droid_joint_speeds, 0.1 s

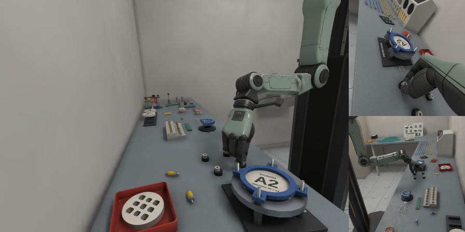R joints 6 -5 102 18 -64 -31, 530 27 29, 0 0 -100, 93 37 0, 1, tips 20 42 149, 22 71 150, 8 53 81, -13 49 72. Torso joints 749. Camera 929 355 317, -44 -86 -25, -88 48 -8

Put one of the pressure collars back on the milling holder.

[0.00, 0.00, 0.21, -0.03, -0.20, 0.07, 1.00, 0.000, 0.000, 0.000, 0.000, 0.000, 0.000, 0.000, -0.001, -0.011, 0.000, 0.000, 0.000, 0.000]
